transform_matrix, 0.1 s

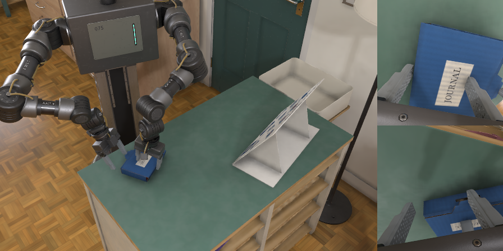R 473 -117 819, 29 31 -91, -72 69 0, 80. L 531 -6 818, -10 -11 -99, -69 -71 15, 80. Base. Camera 1565 -201 1972, -69 25 -68, 35 94 -1
right matrix: -0.625 -0.724 0.292 0.473 -0.656 0.690 0.307 -0.117 -0.423 0.000 -0.906 0.819; gripper: 0.080
left matrix: 0.719 -0.688 -0.100 0.531 -0.695 -0.710 -0.111 -0.006 0.005 0.149 -0.989 0.818; gripper: 0.080
base: 0.000 0.000 0.000

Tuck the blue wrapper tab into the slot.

right matrix: -0.626 -0.723 0.291 0.475 -0.655 0.691 0.308 -0.116 -0.423 0.002 -0.906 0.812
left matrix: 0.720 -0.689 -0.082 0.531 -0.694 -0.715 -0.087 -0.006 0.001 0.119 -0.993 0.807
